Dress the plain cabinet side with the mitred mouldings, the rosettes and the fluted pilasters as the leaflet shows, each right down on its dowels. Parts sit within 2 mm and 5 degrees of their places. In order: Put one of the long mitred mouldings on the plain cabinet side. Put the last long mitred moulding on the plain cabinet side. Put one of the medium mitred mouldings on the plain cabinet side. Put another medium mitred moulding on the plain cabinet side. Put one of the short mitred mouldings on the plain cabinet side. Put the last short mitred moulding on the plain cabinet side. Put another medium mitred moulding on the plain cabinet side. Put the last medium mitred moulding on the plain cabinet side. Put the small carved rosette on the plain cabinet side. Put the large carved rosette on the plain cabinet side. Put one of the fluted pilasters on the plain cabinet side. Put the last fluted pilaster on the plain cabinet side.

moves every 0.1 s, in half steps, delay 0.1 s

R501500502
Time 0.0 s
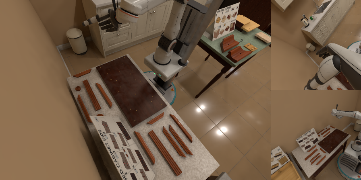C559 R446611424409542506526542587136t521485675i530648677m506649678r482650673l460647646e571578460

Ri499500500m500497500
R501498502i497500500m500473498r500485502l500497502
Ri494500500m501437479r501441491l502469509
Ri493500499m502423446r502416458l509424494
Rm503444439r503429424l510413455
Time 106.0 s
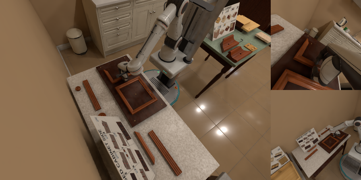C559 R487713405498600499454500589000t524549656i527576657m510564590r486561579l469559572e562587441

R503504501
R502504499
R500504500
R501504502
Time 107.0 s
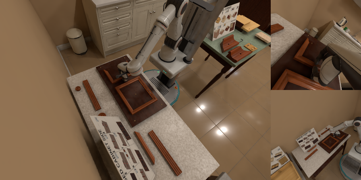C559 R487715405498600499454499589000t524548655i527576657m510564590r486561579l469559572e561588440

R501500502t501506497i501494497
Rt500501500i500499500
R503502501t500499500i500501500
Rt500498500i500502500
Rt500497500i500503500
Rt500496500i499503500
Rt500494500i498512501m500499505r500498503l501498503
Rt500493499i497517500m500499508r500499505l501497504
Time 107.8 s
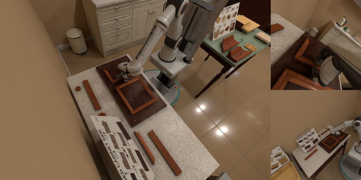C559 R487715405498600499454499589004t524546656i527578656m510564590r486561579l469559572e561588440

Rt500497499i497516500m499499508r500496507l501497508
Ri499505500m499500508r500498508l500499505
Rt500502500i500498500m499499507r500500506l501499504
Rt501502500m500499506r500500506l501500502
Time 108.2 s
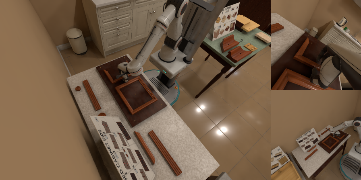C559 R487715405498600499454499589017t524541655i524596656m509563599r486557587l469556579e561588440

Rm500500503r500500503l501500502
R501498502m500500502r500500503l500500503
R501496502i500499500r500500502
R501494502
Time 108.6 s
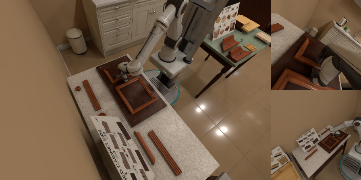C559 R487715405498600499454500589013t525542655i524593656m509562605r486557593l469556583e561588440

R501488502t500499500l501500501
R501482502
R501478502
R501482502
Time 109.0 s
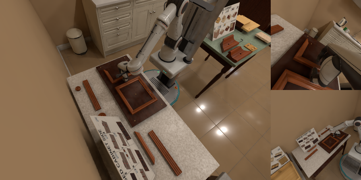C559 R487712405498600499454500589014t525542655i524592656m509561605r486557594l470556584e562587441

R501486502
hold
hold
hold
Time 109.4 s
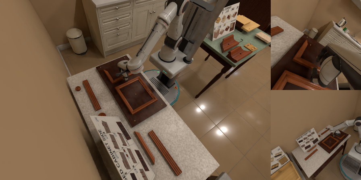C559 R487710405498600499454499589014t525542655i524592656m509561605r486557594l470556584e563586442

hold
R503484501496498506500t500498500i500502500
R506472498491496510500t499492500i499507500
R518468490488490518500t497487506i497512506
R527472482484482524500t495485515i497516517
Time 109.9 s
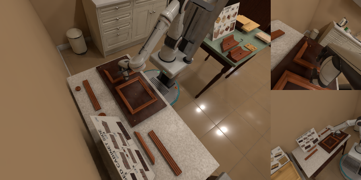C559 R487706404492600495452501588021t524537655i524597657m509562605r486557594l470556584e566585445

R541474463480468530500t498486519i499510519
R549476442477458532500t501491515
R554480418478454529500t501496507i500503505
R554486403482452525500t500499503
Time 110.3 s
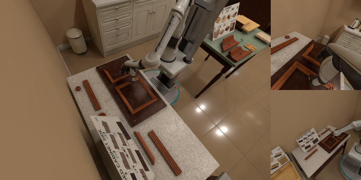C559 R495701393475594476431500573044t522520675i522610677m509562605r486557594l470556584e578580456

R550492392486452519500t500500501
R544494390490454513500t500499500
R538494386495454509500
R537494382499456507500
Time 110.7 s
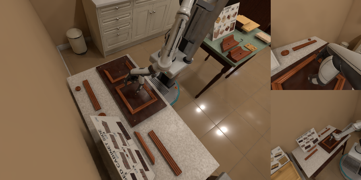C559 R506699369474588460411494545046t522520677i521613678m509562605r486557594l470556584e582579457

R534496381500458504500
R532498382502460504500
R531498380506460504500
R531498378510462502500
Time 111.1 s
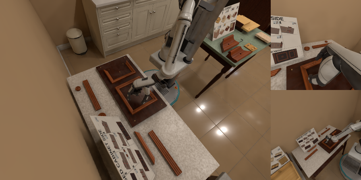C559 R515699343484588455402490516047t522519676i521613678m509562605r486557594l470556584e581581448

R530498376512462502500
R531498378513462501500
R529500385517464499500
R527500391518464497500
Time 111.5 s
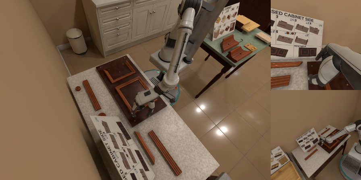C559 R523699317494593463401489487047t522519676i521613678m509562605r486557594l470556584e579586434

R522502404518468497500
R520500415518472497500
R518502425518476497500
R518502429520476496500
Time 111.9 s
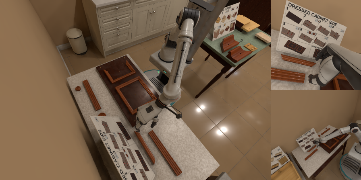C559 R529701297503597477407495465047t522519676i521613678m509562605r486557594l470556584e576595421

R517506432521476493500
R516508436523478492500
R513508449523482492500
R512508462521486493500
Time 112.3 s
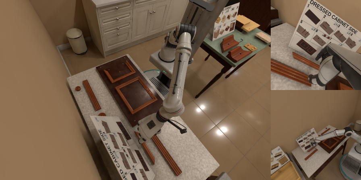C559 R533703284510599497414507450047t522519676i521613678m509562605r486557594l470556584e574607407

R508508477515490494500
R506512489509496496500
R501514497504498498500
R500518500
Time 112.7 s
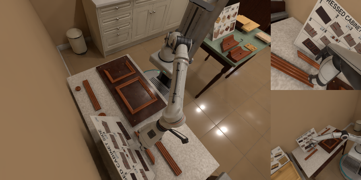C559 R535705279513599508417515447047t522519676i521613678m509562605r486557594l470556584e572620397

R499514503499500498500
R501510502
hold
hold
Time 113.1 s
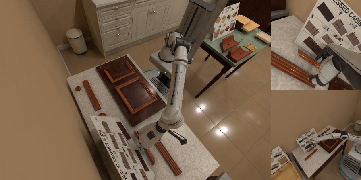C559 R535708279514599509417516446047t522519676i521613678m509562605r486557594l470556584e572622396

hold
R503504497
R508510492
R507514495501500502500
R502512499
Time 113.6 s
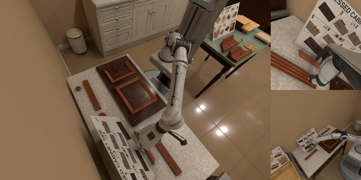C559 R535710278514599509417516446047t522519676i521613678m509562605r486557594l470556584e572624395

R499510503
R499506503
R502502506
R508502508i500499500
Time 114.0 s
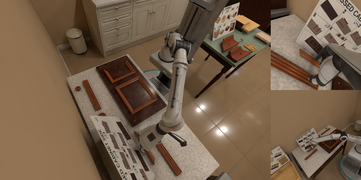C559 R535712278513599509417515446047t522519676i521614678m509562605r486557594l470556584e572625394

R514500512
R516498513
R516496513
R516496513
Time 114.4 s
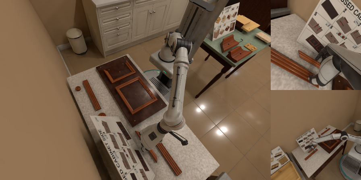C559 R538713279513599509417515446047t522520676i521614678m509562605r486557594l470556584e573622396

R513496510
R508496508
R502492506
R502486504
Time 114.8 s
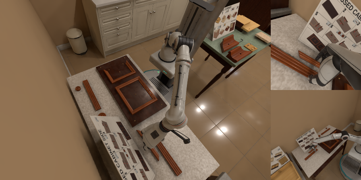C559 R540712281513599509417515447047t522520676i521614678m509562605r486557594l470556584e574620397

R501480502
R498476501
R499484503
hold
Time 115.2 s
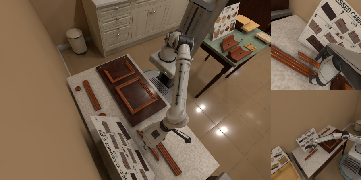C559 R540709281513599509417515446047t522520676i521613678m509562605r486557594l470556584e574619397

hold
hold
R499484503t500501499i500497495
R497472499498500501500t500506492i501491485
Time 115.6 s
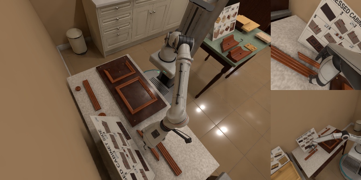C559 R540709281513599509417516446047t522520676i521613678m509562605r486557594l470556584e574619398

R486468488493502509500t501511483i502489480
R477480477488504518500t501508484i502490485
R479510476488504518500t500502492i502490493
R482540484491504515500t501504493i501491499
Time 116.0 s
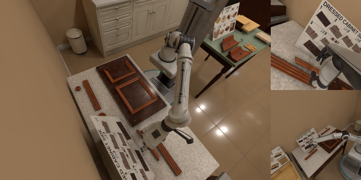C559 R537704277505600503415506447029t523530660i523599657m509562605r486557594l470556584e575618398

R490548491t502510495i501494500
R497536499t501511496
R501526502t499500501i500499499
R502524504t499498499i500496499m500500499r500500498l500500499
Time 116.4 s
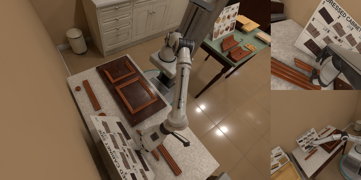C559 R534713275500600500414500448016t524540655i525592657m509561605r486557594l470556584e575622395

R501516502t501499499i500499500m500500501r500500499l500500501
R499508503t501502498
Rt501506498i500497498m500501499r500500499l501500499
Rt501504500i500500499m500501500r500500501l501500500
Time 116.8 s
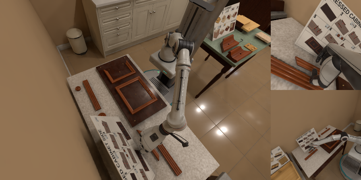C559 R534717275500600500414500448017t524538654i525591657m509561605r486557593l470556585e575623395

Rt500503500i500498499r499500500
Rt500504499i500496499m500500497r500501497l500501497
R502498504t500500501i500499501m500500501r500500501l500500501
R502504504t500503501i500496501r500500501l500500501
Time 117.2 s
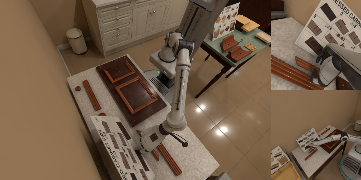C559 R534717275500600500414500448011t524543653i525588655m509562603r486558592l470556583e575623395

R504512505t500503501i500496501
R502514506498502501500t500504500
R502510504t500504500i501495500
R502504504t500504500i501495500
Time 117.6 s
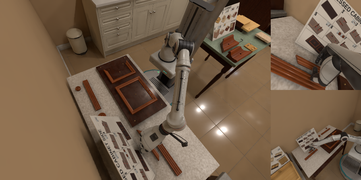C559 R535719275500600499414500449006t524546655i525585657m509562605r486557594l470556585e576623395

Ri501495500
Rt500503500i500495500
Rt500503500i500498500
Rt500504500i500500499
